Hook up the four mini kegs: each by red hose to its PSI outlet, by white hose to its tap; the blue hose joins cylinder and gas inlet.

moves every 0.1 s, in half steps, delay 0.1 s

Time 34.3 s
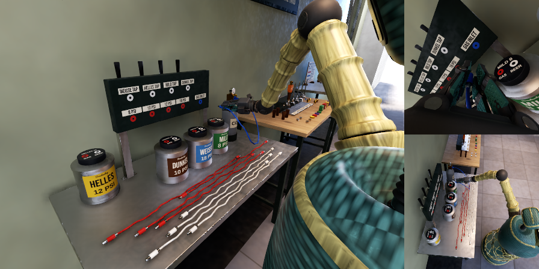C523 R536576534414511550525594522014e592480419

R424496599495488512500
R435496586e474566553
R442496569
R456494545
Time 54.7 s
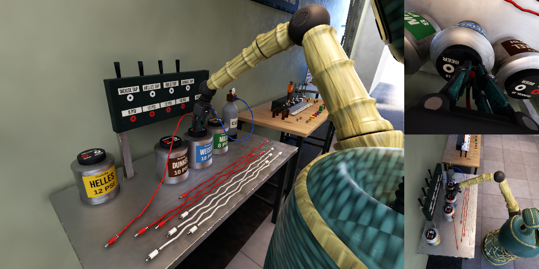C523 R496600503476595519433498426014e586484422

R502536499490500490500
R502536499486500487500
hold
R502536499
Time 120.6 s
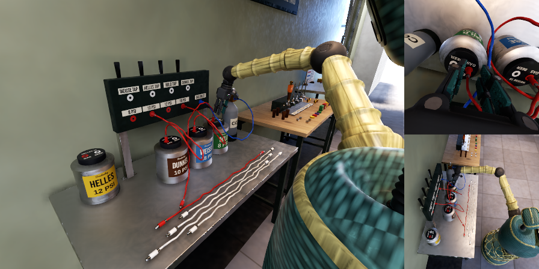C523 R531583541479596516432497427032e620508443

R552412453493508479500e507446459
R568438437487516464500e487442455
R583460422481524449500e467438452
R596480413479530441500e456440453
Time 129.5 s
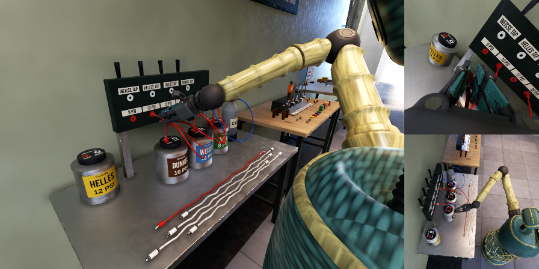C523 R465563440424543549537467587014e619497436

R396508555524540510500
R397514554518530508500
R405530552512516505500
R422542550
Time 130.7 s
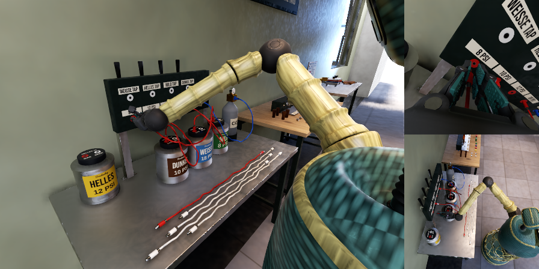C523 R428576464442527577564457563014e568506436

hold
R497502499
hold
hold
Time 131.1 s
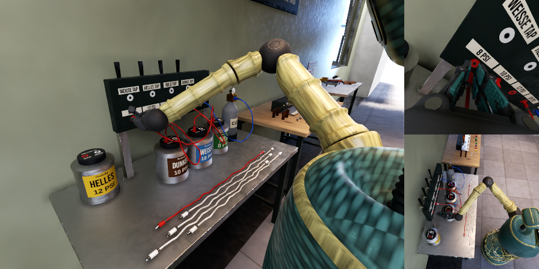C523 R428576464442527577564457563014e567506436

hold
hold
R495498512
R489496522
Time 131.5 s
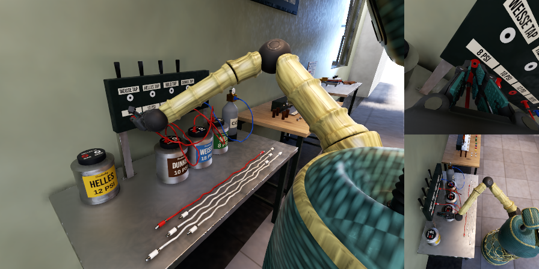C523 R428576464442527577564457563014e567507436

R488494527e497500499
R487494526500498500500
R487494518
R489498513
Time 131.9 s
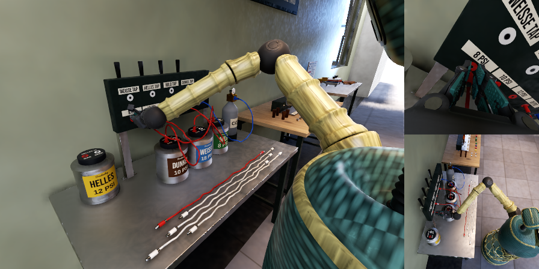C523 R425575469442527577564457564014e567507436

R490500508
R491500505
R492498507
R491498509
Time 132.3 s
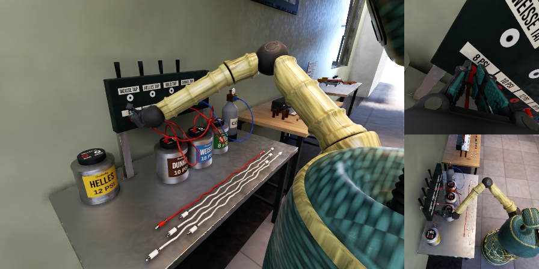C523 R423575471442527577564457564014e565508436

R492500507
hold
hold
R490500510
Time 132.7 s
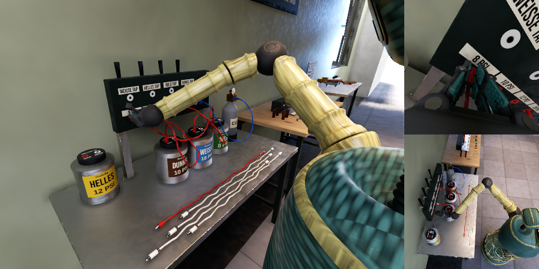C523 R422575472442527577564457564014e565508436

R485500518502498504500
R482502521
R482502521504498503500
R480504525505498504500
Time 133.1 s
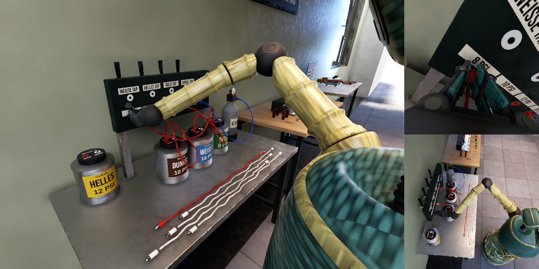C523 R421575473441527576564457564014e564509436

R480504525
R485504522506498506500
R485504522507496508500
hold
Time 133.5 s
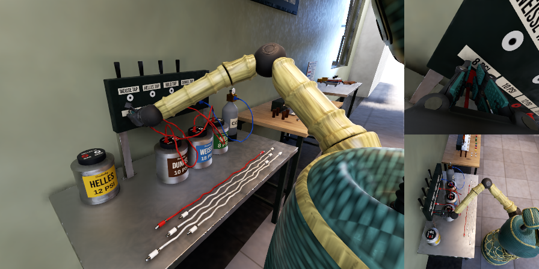C523 R421575474441526576564457564014e563510437

hold
R482504521505500504500
R484502520
R489502513502498504500
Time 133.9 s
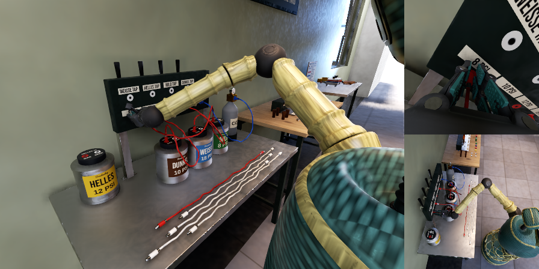C523 R421575474440524576564457564014e564511437

R497502506501498502500
R500502500500500500500
R501500497
R501500497
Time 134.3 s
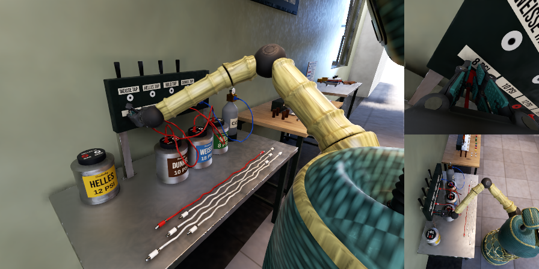C523 R421575474440524576563457564014e564510437

R501500497500500500518
hold
hold
R502500499
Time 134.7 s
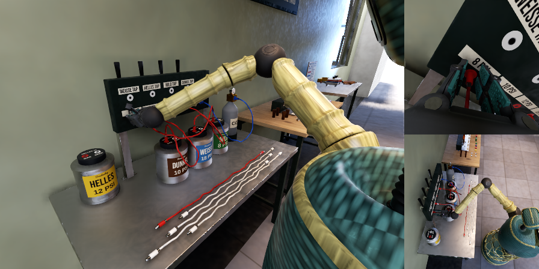C523 R421575473440524576564457564033e564510437

R502500499
R505494493
R511488483
R524478464
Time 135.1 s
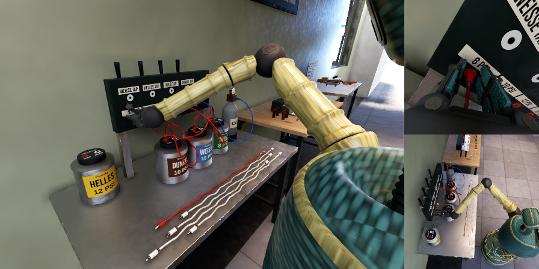C523 R421575473440524576564457564032e565510437

R536472450
R551468435
R564468426
R579468420e557450480
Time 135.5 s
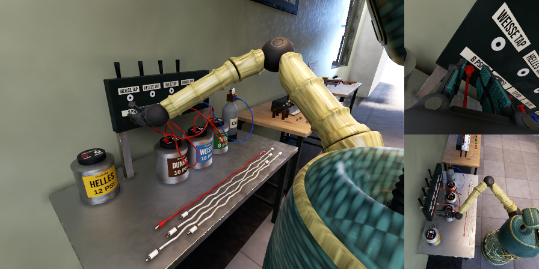C523 R429570463440524576564457564032e571504435

R588472415499498498500
R590476411496494497500
R589480412494484497500
R591484413487468493500
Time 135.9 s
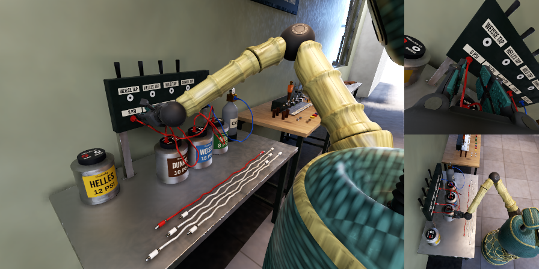C523 R446564444438525574562457566032e585495432

R592486410480452488500
R587490413474444487500
R580496417471438489500
R572510419466436492500
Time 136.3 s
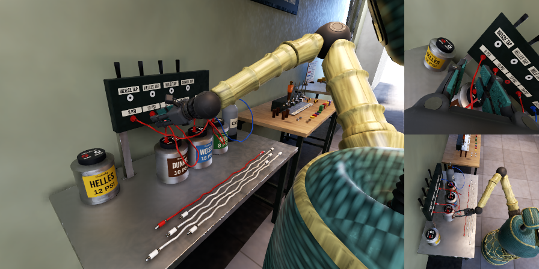C523 R465561426421538549536464586032e617495434

R567528422461436496500
R547554433458440503500e577554519
R526580447458446507500e526554531
R512598464464456509500
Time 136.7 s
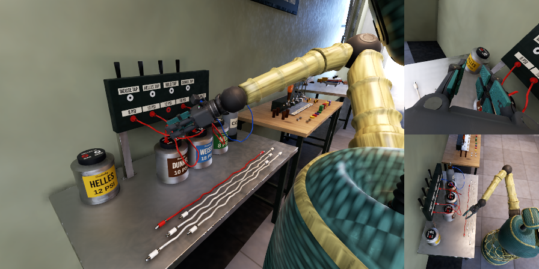C523 R479567409411546499492488599032e642505436

R507602471470462512500e472556545
R505604472475466514500e454554546
R502614471480466513500
R499622469487466514500
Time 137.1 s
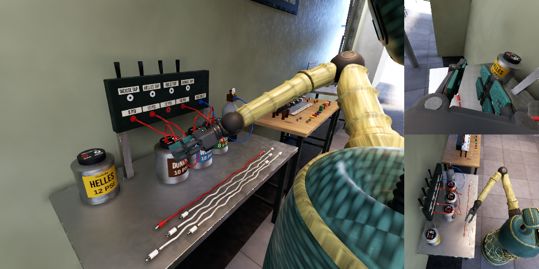C523 R481588402413534464464508593032e638518446

R500626468495466512500
R501626470505468509500
R499622473512468505500
R489618481514470501524
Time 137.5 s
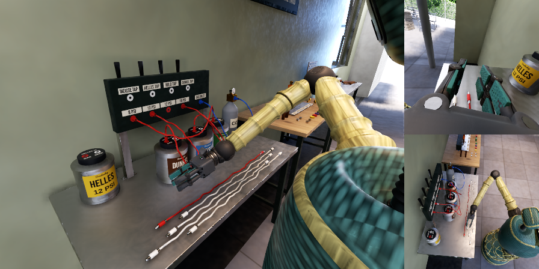C523 R481615396422525442442507581032e621531455

R471606498513478499500
R458594512511486499500
R453576514
R457558513504498498500
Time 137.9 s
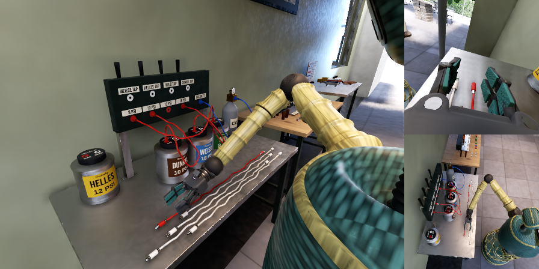C523 R476638395433530432429500570056e599538458

R469538506
R483520498
R494508497
hold
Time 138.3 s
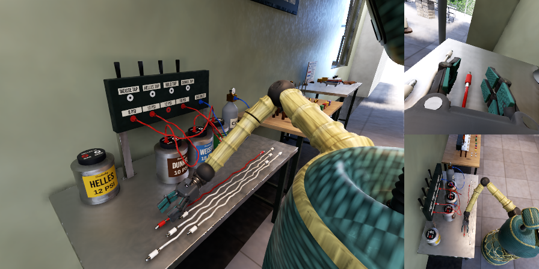C523 R469648396434531431428499569056e589544459

hold
hold
hold
R492506493500500500464
R485514485500498500500
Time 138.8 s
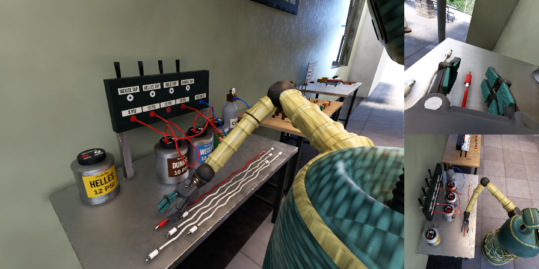C523 R469648396434531432428499569056e589545459

R485520485
R490522490
R494522494
R495518496
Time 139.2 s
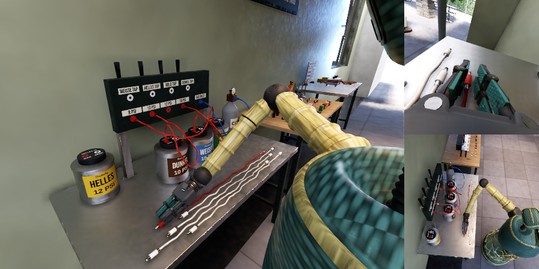C523 R466652394435531431427499569020e585549460

R495510496
R498504496500500500500
R499504498500500500480
R499504498
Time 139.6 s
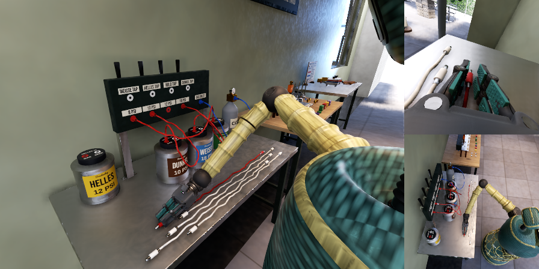C523 R465654393435531431427499569020e584551460

hold
hold
hold
hold
R501494497
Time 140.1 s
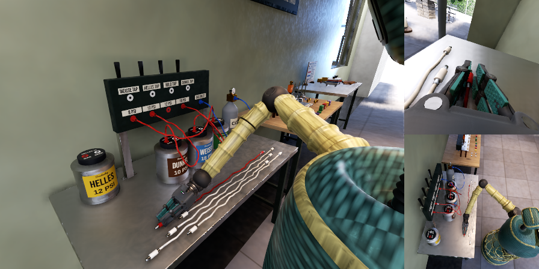C523 R465654393435531431427500569014e584551460

R505482497
R522468490
R545460482
R571456472499500498500
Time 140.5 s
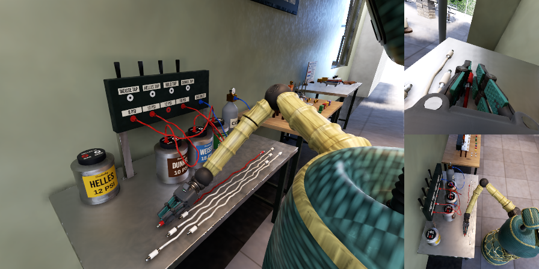C523 R469649391434531431427499569014e587548460

R588456465498498496500
R581448457496492489500
R558434452494486481500
R523416451491478471500e459368443
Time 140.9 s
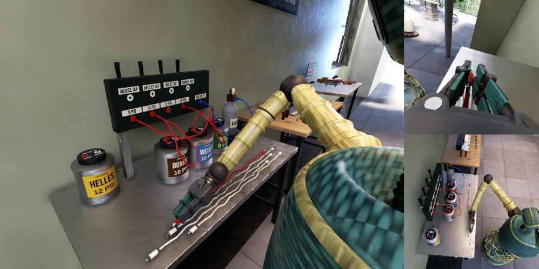C523 R486639384438533429426505567014e601539459

R495400450487472464500e437372432
R483390452489464463500e420370416
R477384451491458466500e406374404
R475380450496452472500e405384395
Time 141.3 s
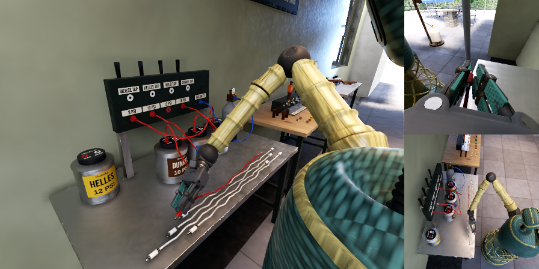C523 R485617373463539415417528549014e590511445

R472378449502448478500e410404395
R473380451508442486500
R473382455514436492500
R464394467521432500500
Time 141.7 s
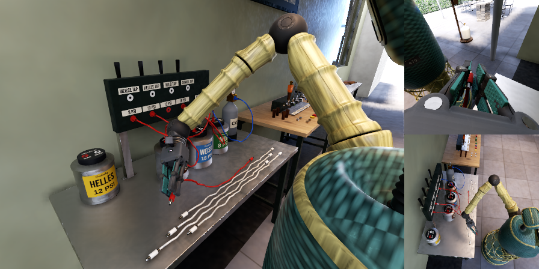C523 R480591363504545411409539516014e571490423

R453408485525430509500
R434432518528426514500
R418454545533424518500
R403472565536426524500
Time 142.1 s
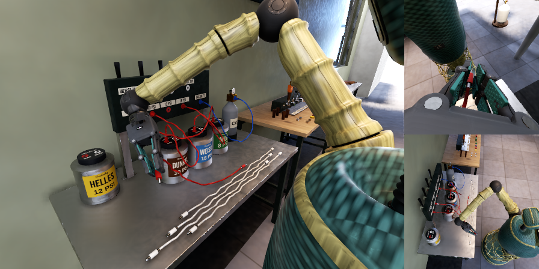C523 R469574364541563434409533475014e554482404

R396480573538428527500
R394482581540434531500e428520444
R391484581537438534500e444514453
R391484581535446538500e461510462
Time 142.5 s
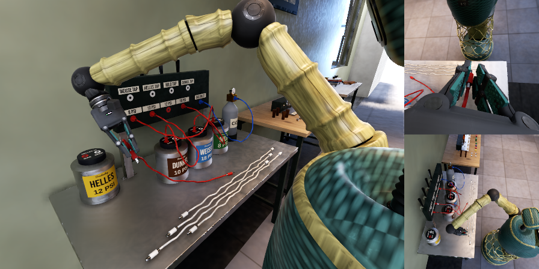C523 R447570380549584478425528441014e536486391

R391482581531454540500e474512482
R391480581528464542500e484514500
R390480582524474544500e488514507
R390482579519484547500
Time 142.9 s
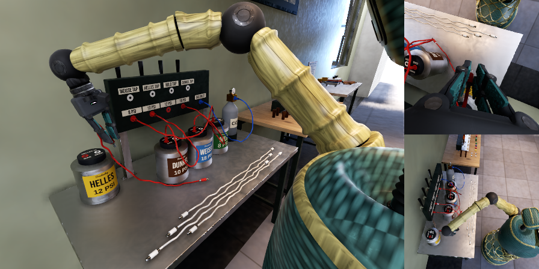C523 R424566398526596508438523425014e529489388

R389482577514492550500
R394486577510498547500
R399496574508504544500e484532525
R412524564507508537500
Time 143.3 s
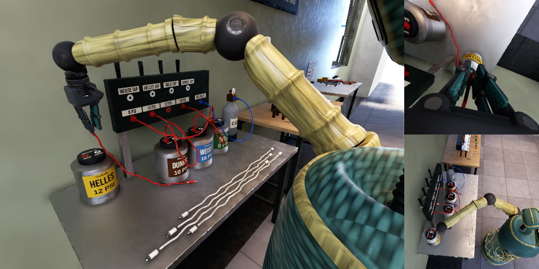C523 R402563415494598518436510424014e526494391

R430552550504506528500
R450580537502504517500
R462598530
R465590528e466556517
